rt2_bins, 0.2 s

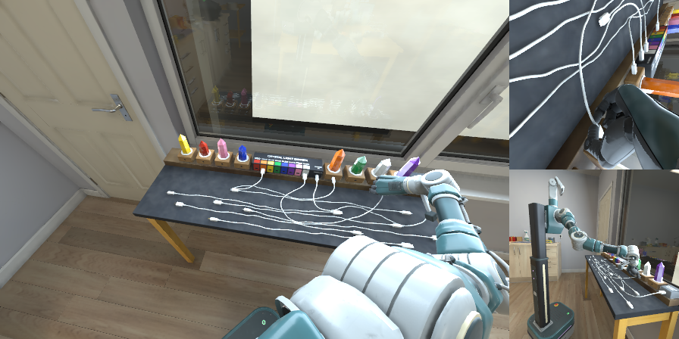R 185 -751 48, 28 -57 -78, 68 69 -26, 0, tips 18 37 105, 19 54 107, 7 43 73, -10 40 65, -21 39 58. Base. Head -35 48. Camera 114 -52 693, 55 -38 -75, -57 -82 0

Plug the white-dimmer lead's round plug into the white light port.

0 130 126 129 128 128 128 255 129 131 126 129 125 126 128 128 127 128 128 127 129 128 127 128 128 128 128 128
